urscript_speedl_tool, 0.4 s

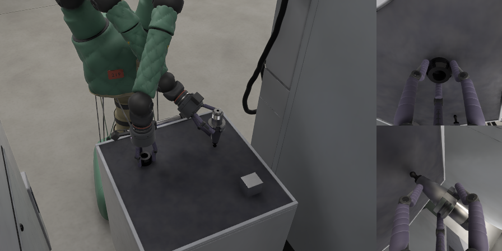R 118 976 1074, 75 47 -47, 66 -44 61, 73. L -129 1049 991, 0 100 0, -50 0 86, 50. Camera 1897, 2 67 74, 100 -2 0

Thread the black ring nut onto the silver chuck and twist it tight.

speedl(in_tool([0.000, 0.000, 0.000, 0.00, 0.00, 0.00]), a=5) # right
rq_move(108) # right
speedl(in_tool([-0.018, -0.009, -0.121, 0.06, 0.05, -0.13]), a=5) # left
rq_move(160) # left
